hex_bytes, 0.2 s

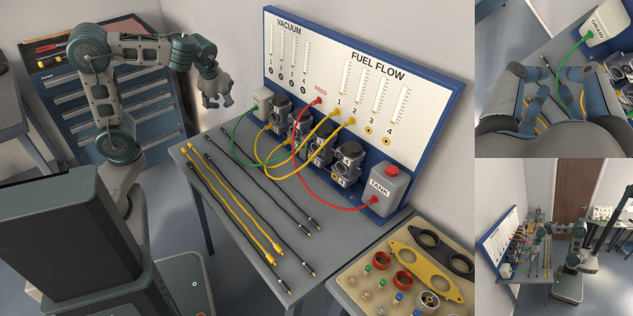R -99 614 933, 11 91 41, 70 23 -68, 28, tips 0 -24 157, 24 0 158, 0 24 158, -24 0 158. Base. Camera 800, -5 70 72, 100 7 0

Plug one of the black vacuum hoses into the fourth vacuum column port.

6C782D7C19336DE5C4D2B800800800800800800800800800800800800800800800
